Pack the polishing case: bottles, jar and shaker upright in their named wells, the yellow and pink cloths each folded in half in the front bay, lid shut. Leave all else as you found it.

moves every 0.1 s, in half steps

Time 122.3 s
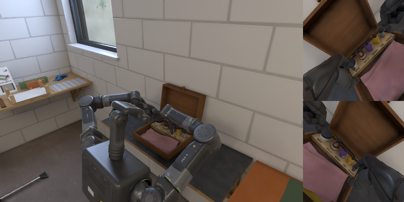C527 R534683500500600500555500584013t515527625i515566626m506543574r490540566l478539559e559627409 L498683536500600500416500446012t515473624i515434625m506457574r490460566l479461560e399641516

R513494477500502500500 L498482495506506500500
R529490455500506500500 L501464492511514500500t500495500i501506500
R547486430500508500500 L506446489516522497500t500496500i501506500e496486494
R561484414500510500500e545488418 L515432488520528497500t500496500i501506500e502480494
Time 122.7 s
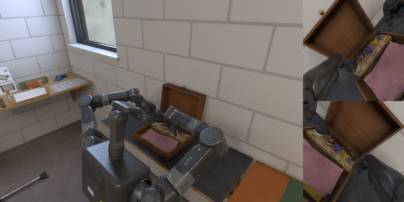C527 R541681490500600500558500581013t515527625i515566626m506543574r490540566l478539559e564626401 L498676536502600508411505456002t515466624i516442626m506457574r490460566l479461560e398640516

R570484408500510500500e543490411 L523428489522530497500t500496500i501506500e512476496
R574486410500510500500e541496406 L530428494524532498500t500496500i501506500
R577488411500510500500e536504407 L531430496524532498500t499496500
R576490415500510500500e532510407 L532432495524532498500t500496500i500503499
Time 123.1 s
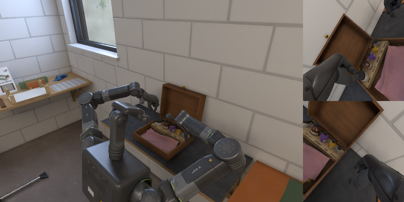C527 R556679472500600500564500577013t515527625i515566626m506543574r490540566l478539559e572625382 L504662535506597523403512478000t515462624i517448626m506457574r490460566l479461560e401635515

R577490413500512500500e528516406 L532430495522530497500t500495500
R574488414500512500500e521514408 L534428495523530496500t500498499i500503499
R574490414498510499500e517518408 L534432495523532496500t500494498i501508498m500500499r500500499l500500499
R563492427498508499500e510518427 L535438498524532498500t500496498i501506498m500500497r500500497l500500497
